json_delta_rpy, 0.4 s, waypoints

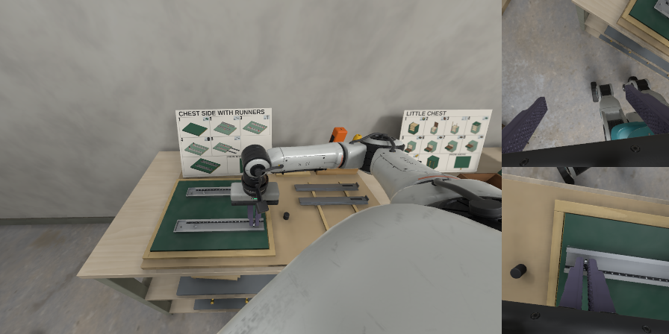R 364 -249 855, 0 0 -100, 61 79 0, 8. L 330 240 1146, 0 0 -100, 0 -100 0, 128. Base. Head -39 41. Camera 136 -53 1359, 59 -47 -66, -63 -78 0

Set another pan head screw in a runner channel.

{"right": {"position": {"x": -0.6, "y": 0.1, "z": -9.3}, "rotation": {"roll": -0.3, "pitch": -0.3, "yaw": -0.1}, "grip": 0.00}, "left": {"position": {"x": 0.2, "y": -0.1, "z": -0.1}}, "base": {"forward": -0.3, "left": 0.0, "turn_left": 0.0}, "head": {"pan": 0.3, "tilt": -0.3}}
